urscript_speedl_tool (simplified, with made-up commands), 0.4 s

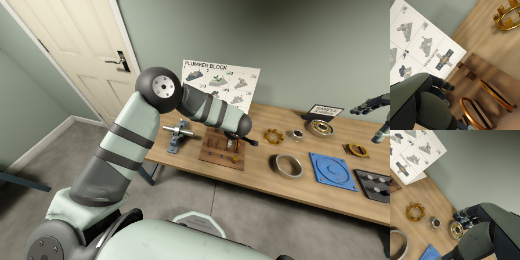R 440 255 220, 0 100 0, 25 0 97, 81, tips 13 -10 103, 18 89 104, 3 90 105, -11 90 102. L 166 513 355, 0 100 -1, -27 -1 -96, 56, tips 12 7 104, 13 -86 105, 5 -37 63, -8 -34 56. Base. Head 14 52. Camera 598, 0 79 62, 100 0 0

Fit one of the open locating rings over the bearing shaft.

right: speedl(in_tool([0.000, 0.000, 0.000, 0.00, 0.00, 0.00]), a=5)
right: rq_move(0)
right: set_thumb([0.000, 0.000, 0.000])
right: set_index([0.000, 0.000, 0.000])
right: set_middle([0.000, 0.000, 0.000])
right: set_ring([0.000, 0.000, 0.000])
left: speedl(in_tool([-0.002, -0.002, 0.003, 0.00, 0.00, 0.00]), a=5)
left: rq_move(78)
left: set_thumb([0.000, 0.000, 0.000])
left: set_index([0.000, 0.000, 0.000])
left: set_middle([0.000, 0.000, 0.000])
left: set_ring([0.000, 0.000, 0.000])
set_base([0.000, 0.000, 0.000])
set_head([0.00, 0.00])
